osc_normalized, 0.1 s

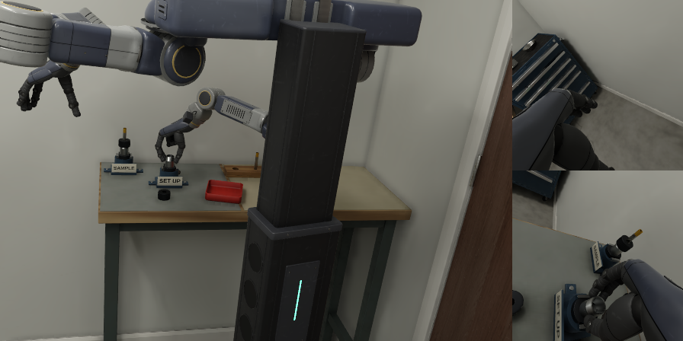R 557 38 88, 0 0 -100, 69 73 0, 23, tips 15 27 124, 24 66 125, 6 66 125, -10 42 56, -22 42 51. L 360 400 314, 11 -9 -99, -65 -76 0, 96, tips 15 12 123, 21 -106 124, 4 -106 125, -13 -107 122, -28 -104 102. Base. Camera -956 568 704, 81 -45 -37, -44 -89 11

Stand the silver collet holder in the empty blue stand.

[0.000, 0.000, 0.000, 0.000, 0.000, 0.000, 0.35, 0.000, -0.017, 0.000, 0.000, 0.015, -0.001, 0.000, 0.018, 0.000, 0.000, 0.001, 0.010, 0.002, -0.006, 0.006, 0.000, 0.000, 0.000, 0.000, 0.000, 0.000, -1.00, 0.000, 0.000, 0.000, 0.000, 0.000, 0.000, 0.000, 0.000, 0.000, 0.000, 0.000, 0.000, 0.000, 0.000, 0.000, 0.000, 0.000, 0.000]
